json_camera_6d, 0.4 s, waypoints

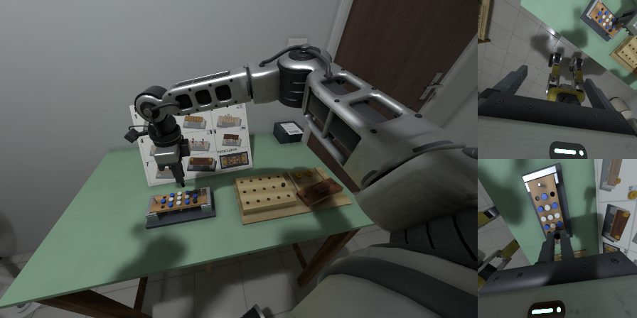R -170 49 459, 1 78 63, -18 -62 77, 12. L -270 12 87, 0 78 63, 86 -32 40, 110. Base. Head -31 39. Camera 471, 0 -78 -63
{"right": {"position": [-0.170, 0.049, 0.459], "rotation": [-0.983, 0.120, -0.141, -0.185, -0.616, 0.766], "gripper": 0.012}, "left": {"position": [-0.270, 0.012, 0.087], "rotation": [-0.516, -0.541, 0.664, 0.856, -0.323, 0.402], "gripper": 0.110}, "base": [0.000, 0.000, 0.000], "head": [-0.541, 0.681]}

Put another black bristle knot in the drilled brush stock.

{"right": {"position": [-0.235, 0.070, 0.464], "rotation": [-0.980, 0.127, -0.153, -0.199, -0.621, 0.759], "gripper": 0.000}, "left": {"position": [-0.270, 0.012, 0.087], "rotation": [-0.516, -0.541, 0.664, 0.856, -0.324, 0.402], "gripper": 0.110}, "base": [-0.001, 0.000, 0.000], "head": [-0.541, 0.681]}
